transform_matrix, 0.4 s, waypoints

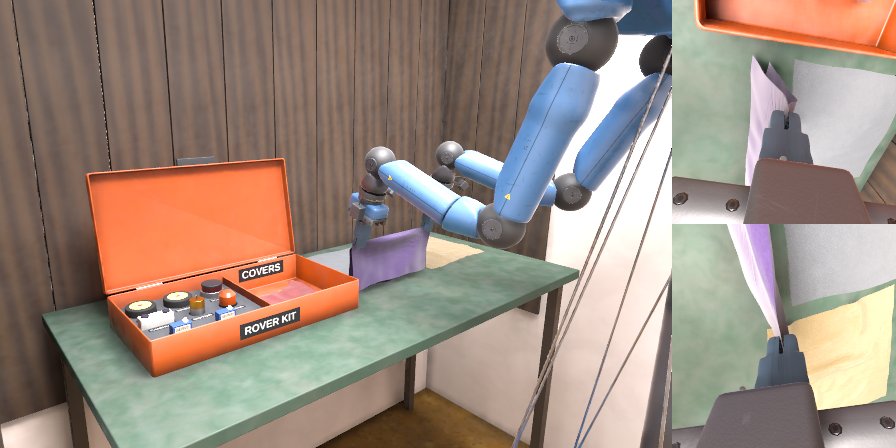R 559 27 144, 30 0 -95, 95 0 30, 2. L 555 296 143, 31 0 -95, 95 0 31, 2. Base. Camera -348 1118 492, 75 -62 -24, -63 -77 1
right matrix: -0.002 0.955 0.298 0.559 1.000 0.001 0.003 0.027 0.003 0.298 -0.955 0.144; gripper: 0.002
left matrix: 0.001 0.952 0.307 0.555 1.000 0.000 -0.002 0.296 -0.002 0.307 -0.952 0.143; gripper: 0.002
base: 0.000 0.000 0.000

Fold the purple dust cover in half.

right matrix: -0.002 0.955 0.298 0.561 1.000 0.001 0.006 0.027 0.006 0.298 -0.955 0.143; gripper: 0.004
left matrix: 0.002 0.953 0.303 0.558 1.000 -0.001 -0.004 0.296 -0.004 0.303 -0.953 0.143; gripper: 0.000
